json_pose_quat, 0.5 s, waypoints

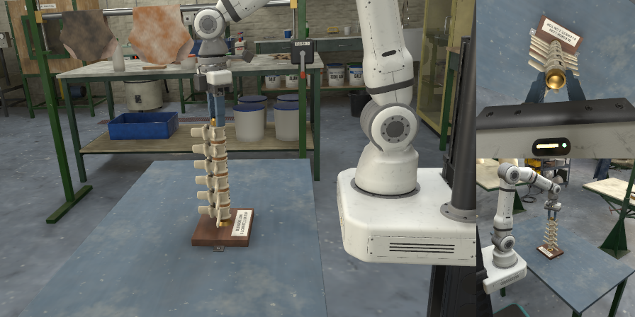R 465 37 301, 0 0 -100, -55 83 0, 31. Base. Camera 245 1035 557, 16 -93 -33, -99 -15 -6
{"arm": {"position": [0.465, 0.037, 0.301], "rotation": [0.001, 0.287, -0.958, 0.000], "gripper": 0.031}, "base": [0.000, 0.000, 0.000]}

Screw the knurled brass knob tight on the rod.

{"arm": {"position": [0.467, 0.038, 0.300], "rotation": [0.001, -0.303, -0.953, 0.000], "gripper": 0.026}}
